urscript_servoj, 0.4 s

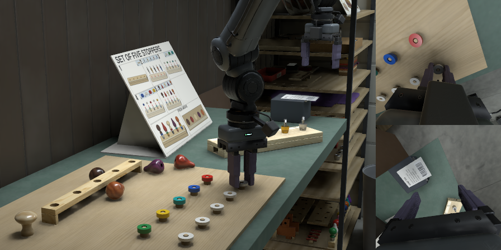R joints 105 65 -125 124 -69 -7 71, 359 -330 202, 0 0 -100, -96 27 0, 94. L joints 76 58 -121 102 -48 -16 89, 364 355 29, 0 0 -100, -65 -76 0, 26. Torso joints 687. Base. Camera -46 1482 439, 42 -88 -23, -90 -43 -1
servoj([1.8268, 1.1381, -2.1827, 2.1698, -1.1970, -0.1187, 1.2445]) # right
rq_move(0) # right
servoj([1.3189, 1.0192, -2.1197, 1.7796, -0.8433, -0.2748, 1.5594]) # left
rq_move(185) # left
set_torso([0.687])
set_base([0.000, 0.000, 0.0000])

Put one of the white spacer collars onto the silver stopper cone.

servoj([1.8277, 1.1389, -2.1827, 2.1696, -1.1980, -0.1184, 1.2436]) # right
servoj([1.4006, 1.0218, -2.1145, 1.8832, -0.9333, -0.2832, 1.6581]) # left
rq_move(253) # left
set_base([0.000, 0.000, 0.0001])
